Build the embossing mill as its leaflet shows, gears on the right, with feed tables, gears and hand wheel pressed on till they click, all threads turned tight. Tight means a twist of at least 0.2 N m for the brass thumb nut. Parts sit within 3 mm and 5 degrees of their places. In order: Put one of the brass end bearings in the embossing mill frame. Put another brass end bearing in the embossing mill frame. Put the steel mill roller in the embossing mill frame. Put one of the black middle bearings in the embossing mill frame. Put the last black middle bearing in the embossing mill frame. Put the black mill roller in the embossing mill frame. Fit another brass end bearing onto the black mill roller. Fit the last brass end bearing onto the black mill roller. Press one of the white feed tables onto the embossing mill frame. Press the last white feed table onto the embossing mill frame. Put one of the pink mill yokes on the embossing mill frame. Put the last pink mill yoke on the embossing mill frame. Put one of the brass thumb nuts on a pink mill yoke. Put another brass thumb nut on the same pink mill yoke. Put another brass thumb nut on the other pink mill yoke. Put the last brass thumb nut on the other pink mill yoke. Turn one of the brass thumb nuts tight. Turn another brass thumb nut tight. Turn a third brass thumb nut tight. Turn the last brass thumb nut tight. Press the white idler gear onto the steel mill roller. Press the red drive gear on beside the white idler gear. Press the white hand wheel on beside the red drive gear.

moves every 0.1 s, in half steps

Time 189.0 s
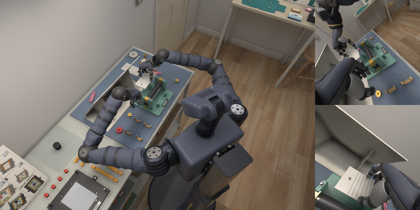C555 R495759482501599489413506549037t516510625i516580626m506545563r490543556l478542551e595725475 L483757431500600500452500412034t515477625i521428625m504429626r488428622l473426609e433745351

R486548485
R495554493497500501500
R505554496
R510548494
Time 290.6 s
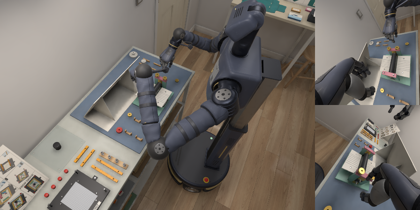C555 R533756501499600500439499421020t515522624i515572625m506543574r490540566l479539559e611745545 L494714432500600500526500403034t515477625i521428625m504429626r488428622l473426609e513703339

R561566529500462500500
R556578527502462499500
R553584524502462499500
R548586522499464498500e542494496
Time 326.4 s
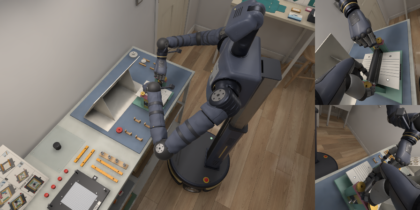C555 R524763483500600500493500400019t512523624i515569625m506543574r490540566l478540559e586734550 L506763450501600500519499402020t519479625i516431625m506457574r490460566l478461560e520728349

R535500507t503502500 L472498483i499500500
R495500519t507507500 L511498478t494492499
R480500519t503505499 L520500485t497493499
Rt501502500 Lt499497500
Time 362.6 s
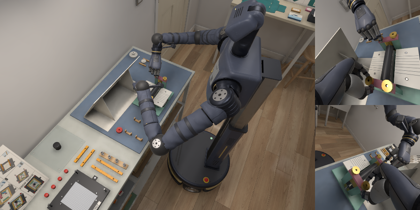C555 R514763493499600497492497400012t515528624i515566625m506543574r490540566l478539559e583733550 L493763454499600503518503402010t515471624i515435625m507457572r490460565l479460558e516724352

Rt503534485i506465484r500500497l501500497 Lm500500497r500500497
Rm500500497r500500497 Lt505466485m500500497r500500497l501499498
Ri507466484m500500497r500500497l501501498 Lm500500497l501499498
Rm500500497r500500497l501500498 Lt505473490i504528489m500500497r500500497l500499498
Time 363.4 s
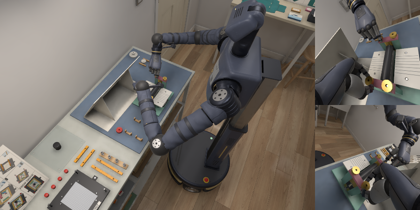C555 R514763493499600497492497400009t516530624i515565625m507544566r491540559l479540553e583733550 L493763454499600503518503402010t514471624i515435625m507456565r491460558l479459552e516724352

Rt502530487i507466485m500500497l500501498 Lt505473490i505527489m500499498
Rt502532486i507465483m500501498r499501499 L500500500501500502500t505470488i506530487r499499499l500499499
Rr499501499l500501499 Lt506467486i507533485r499498499
Rm500501499 L499500498500500500500t506466485i507534484
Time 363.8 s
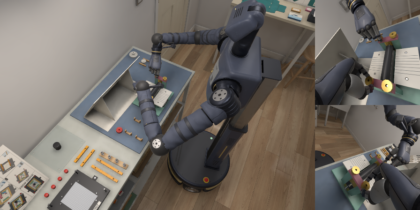C555 R514763493499600497492497400009t517530624i515565625m507544563r490541557l478541551e583733550 L493763454499600503518503402010t514470624i515436625m507455563r490458556l478458551e516724352

Rr500501499
hold
R500500500500504500500 L500500500500502500500
R500500500500510500500 L500500500500510500500
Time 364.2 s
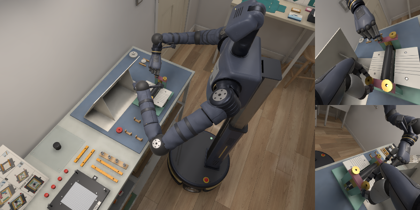C555 R514763493499600497491496400009t516530624i515564625m507545563r490542556l478542551e583733551 L493763454499600503517503402009t515470624i515436625m507455563r490457556l478458551e516724352

R502500499500514500500 L500500500500516500500
R500500500500516500500 L500500500500516500500
R500500500500516500500 L500500500500516500500
R500498500500516500500 L500500500500516500500
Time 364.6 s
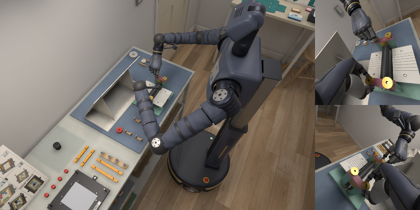C555 R514763493499600497480497402009t515530624i515564625m507545563r490542556l478542551e586733551 L492763454499600503505503400009t517470624i515436625m507455563r490457556l478458551e515723353

R500500500500518500500 L500500500500516500500t501473489i505528488m500499499
R500500500500518500500 L503498501500516500500t499482494i503520493r500499499l500500499
R500498500500516500500 L503498501500518500500t498486496i502516495
R500500500500516500500 L500500500500518500500t499482494i503520493
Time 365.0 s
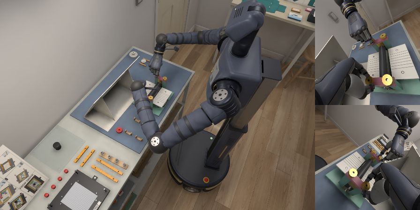C555 R515763493499600497468497405009t513530624i516564625m507545563r490542556l478542551e589734552 L492763454499600503493503400010t518470624i515436625m507454562r490457555l478458550e514722354

R500500500501516502500 L500500500500516500500t499478492i504523491l500500501
R499498503501518502500 L502500499500516500500t499474490i505527489m500500501r500500501
R499498503500518500500 L502500499499518498500t499471489i506530487
R498500501500516500500t509532486r500501499 L500500500499518498500t499469486i507533484
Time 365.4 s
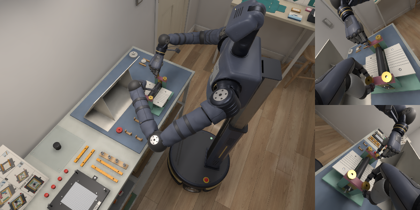C555 R515763493498600497456497410009t511531623i516563625m507545563r490542556l478542551e591734553 L492763454500600503481503402009t519469624i515436625m507455562r490457556l478458551e513722356

R499500503500516500500 L500500500500518500500t499468485i507535483
R501498502500518500500 L502500499500518500500
R501498502500518500500 L503498501500518500500t498468486
R501500502500518500500 L501498502500516500500e491492510
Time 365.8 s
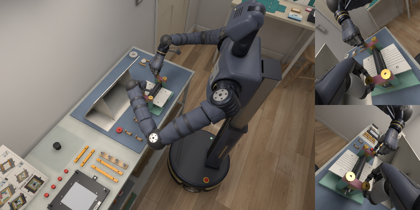C555 R515763493498600497445496416009t511530623i516563625m507545563r490543556l478542551e594734553 L492763454501600503468504405009t519469624i515436625m507454563r490457556l478458551e512722358

R501498502500518500500t511532486i506467484 L501500502500516500500
R501498502500518500500 L502500499500518500500
R499500503501516502500 L502498499500518500500
R499498503501516502500 L501500502500518500500t497468486
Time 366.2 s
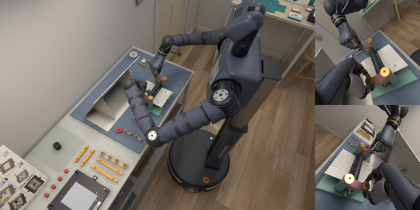C555 R514763493497600497436496424009t511530623i516563625m507545563r490543556l478542551e596735553 L492763454501600504457504410009t519469624i515436625m507454563r490457556l478458551e511721360

R501498502500518500500 L501500502500518500500
R501500502500518500500t512532485 L502498499500518500500t496468485
R501500502500518500500 L502500499498518501500
R503498501500518500500 L502500499498518501500t495468485i507535482
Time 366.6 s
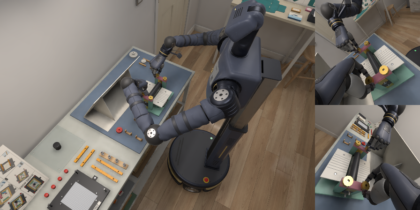C555 R514763493497600497427496432009t512530623i516563625m507545563r490543556l478542551e597736553 L492763454501600503446503416009t520469624i515436625m507454563r490457556l478458551e510720363

R503498501500518500500 L500500500500518500500
R502500499500518500500 L500498500500518500500
R503498501500514500500 L502498499500514500500t494468486
hold
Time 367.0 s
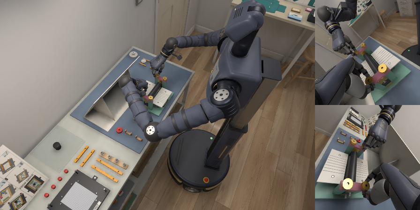C555 R514763493497600497419496441009t512530623i516563625m507545563r490543556l478542551e599737552 L492763454502600503437503422009t520469624i515436625m507454563r490457556l478458551e509720366

Rt513532486
Lt493468485
hold
R503500501502506499500 L500500500500506500500
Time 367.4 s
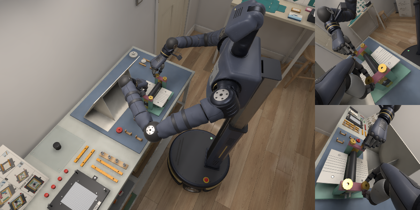C555 R514763493497600497419496441009t512530623i516563625m507545563r490543556l478542551e599737552 L492763454502600503437504422009t519469624i515436625m507454563r490457556l478458551e509720366

R503500501500514500500 L501500502500514500500t492468485
R503500501500518500500 L499498503498520501500
R503500501500520500500 L499498503498520501500
R503500501500522500500t514533486i506468485 L499500503500520500500
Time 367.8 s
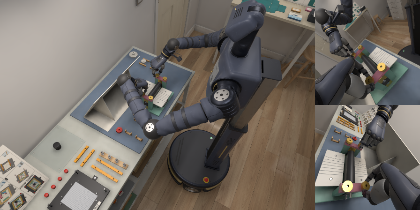C555 R514763493496600498413496450009t512530623i516563625m507545563r490543556l478542551e599739550 L492763454502600502429503430009t519469624i515436625m507454563r490457556l478458551e508719370

R503498501500522500500 L499500503500520500500
R503498501500516500500 L501498502500518500500t491468485
hold
hold
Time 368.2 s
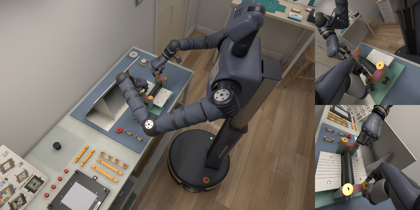C555 R514763493496600498409495459009t513530624i516563625m507545563r490543556l478542551e600741549 L492763454503600502422504437009t519469624i515436625m507454563r490457556l478458551e507719373

R503500501502510499500 L500500500500508500500t490468485i507536481
R503500501502518499500 L499500503500514500500
R503500501499522498500t515533485 L499500503500516500500
R503500501499522498500 L499500503501516502500t489468485
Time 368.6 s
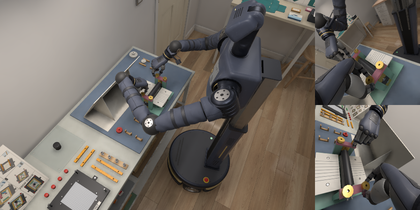C555 R515763493496600499405496468009t513530624i516564625m507545563r490543556l478542551e600742547 L492763454503600502418504443009t519469624i515436625m507454563r490457556l478458551e507718375

R503500501500520500500 L499500503501516502500
R503500501500518500500 L501500502498516501500
R501500502500514500500
L499500503500506500500
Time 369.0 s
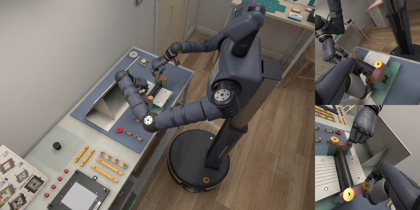C555 R514763493496600499402496479009t513530624i516564625m507545563r490543556l478542551e600744545 L492763454503600501414503449009t519469624i515436625m507454563r490457556l478458551e506717377

Rt516533485
hold
hold
R503500501500510500500
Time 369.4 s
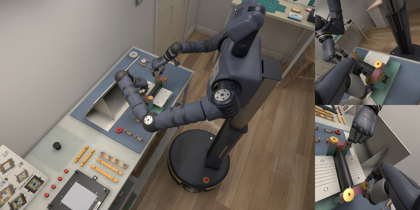C555 R514763493496600499402496480009t513530624i516564625m507545563r490543556l478542551e600744545 L492763454503600502413503450009t519469624i515436625m507454563r490457556l478458551e506717377

R503500501500520500500t517533484
R503500501499524498500
R501500502501522497500
R501500502502516499500
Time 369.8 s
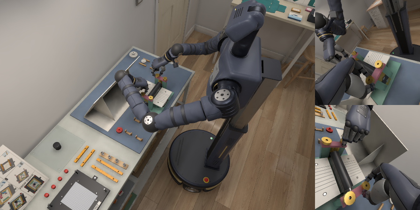C555 R514763493496600500400496493009t513530624i516564625m507545563r490543556l478542551e599747542 L492763454503600502413503450009t519469624i515436625m507454563r490457556l478458551e506717377

R503500501500508500500
hold
hold
R501500502500500500500 L501500502500500500500
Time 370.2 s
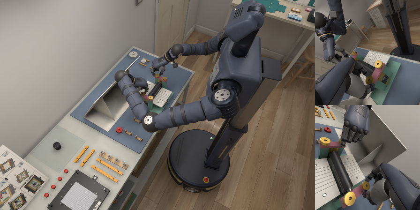C555 R515763493496600499400496494009t513530623i516564625m507545563r490543556l478542551e599747541 L492763454503600502414503450009t519469624i515436625m507454563r490457556l478458551e506717377

hold
hold
hold
R501500502500500500500 L501500502500500500500
hold
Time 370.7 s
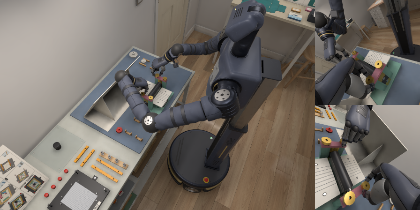C555 R514763493496600499400496492010t513530624i516564625m507545563r490543556l478542551e599747542 L492763454503600502415503448009t519469624i515436625m507454563r490457556l478458551e507718377

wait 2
Rt513524491i503476490 Lt492477491i505527489
Rt504507498i500493498 Lt497493498i502508498
Rt500499500i500501500 Lt500501500i500499500
R501500502t501498500i501502500 Lt499502500i500498500
Rt502497500i501503500 Lt499503500i500497500
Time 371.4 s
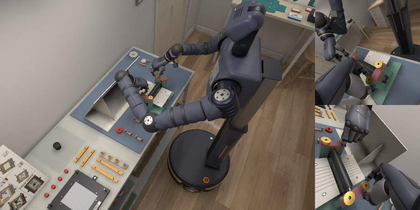C555 R514763493496600499400496493014t512527624i516567625m507545563r490543556l478542551e599747542 L492763455503600502414503449013t520472624i515433625m507454563r490457556l478458551e507718377

Rt501496500i500503500 Lt498505500i500496500
Ri500503500 Lt496505500m500501505r500500503l500500503
Rt501497500i500501500m500499502r500499502l500499501 Lt496503500i500499500m500501506r500502506l501502505
R500498500i499500500m500499506r500499504l500498504 L499496498t497501500m499500506r500503507l501502506
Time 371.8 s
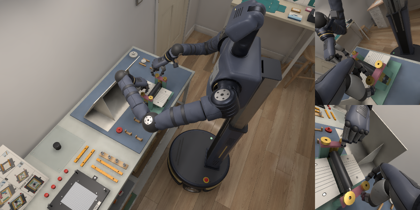C555 R515763493496600499400496493018t514523624i516569625m507544564r490542557l478541552e599747541 L492763455503600502414503449019t516477624i515430626m507456568r490458560l478459555e507718377

R503488501500504500500t501500501i499500500r500498507l500499503 L500480500500504500500m499500503r500501504l501501503
R501478502502506499500t501500501m500500506r500499506l501499505 L502466499500500500500m500500502r500500502l500500502
R498474505502504499500m500500506 L506468498501486502500m500500502r500500502l500500502
R496476512502504499500r500500502l500500503 L508478493498472501500m500500502r500501503
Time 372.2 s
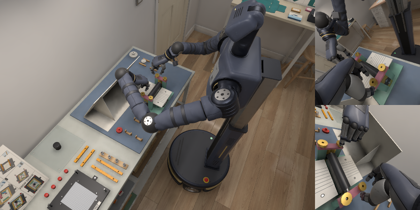C555 R514759494496600500400496496018t515523624i515570625m507543572r490541563l479540557e597747541 L493757454502600502417503444019t515477624i515430626m506456571r490459564l478460558e506716375

R493486520504506498500r500500502l500500502 L511490491498466501500m500500502r500500502
R489496526506506500500m499500501r500500502l500500502 L512496493500464500500m500500502r500501501l501501501
R488504529508506499500 L512498493500464500500m500500502
R490508528508508499500 L513498495498464501500
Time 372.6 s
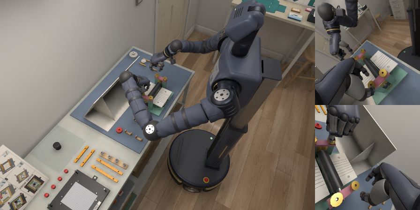C555 R512758500497600505400497501018t515523625i515570625m506543574r490541566l478540559e595745543 L495756453501600501435502424019t515477624i515430626m506456573r490460566l479461559e508718367

R489508531508508499500m500500501 L512500493499464503500m500500501
R487508536508508499500t500501500 L512500493499464503500m500501501
R480512547510512498500 L512500493500466500500e511498463
R476518562514516497500 L510498494500468500500m500500501
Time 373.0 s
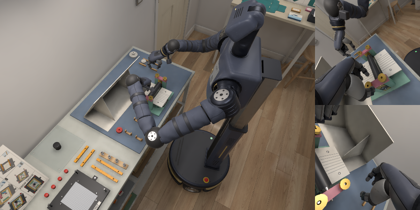C555 R509760509499599512400498509018t515524624i515570625m506543574r490541566l478540559e594744544 L498756451500600501457501410018t515477624i515430626m506457574r490460566l479461559e511719358

R469524577518518497500 L507498495500476500500
R466528585522520495500 L506500498500484500500
R465532588522522495500
R465534588521522494500
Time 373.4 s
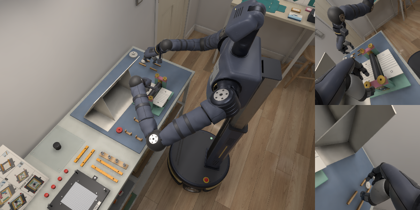C555 R502767528506596526403500524017t515524624i515570625m506543574r490541566l478540559e592742545 L498756451500600500466500406019t515477624i515430626m506456574r490460566l479461559e512719355

R464538586521522494500
R464540586521522494500
R466544585520522492500
R467546583520522492500
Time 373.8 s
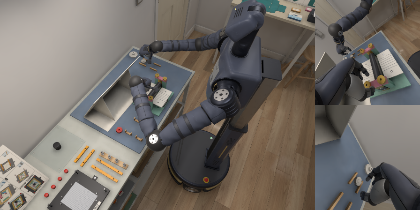C555 R495775547518591538408501539017t515524624i515570625m506543574r490541566l478540559e586741544 L498756451500600500466500406019t515477624i515430626m506456574r490460566l479461559e512719355

R469550571517520493500
R476552557513516495500
R488546533510508498500
R496536510
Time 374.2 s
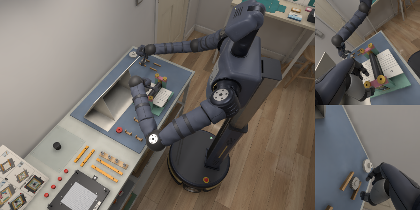C555 R490785558525586544412501548017t515524624i515570625m506543574r490541566l478540559e580741540 L498756451500600500466500406019t515477624i515430626m506456574r490460566l479461559e512719355

R500522500
hold
hold
hold
R494498496
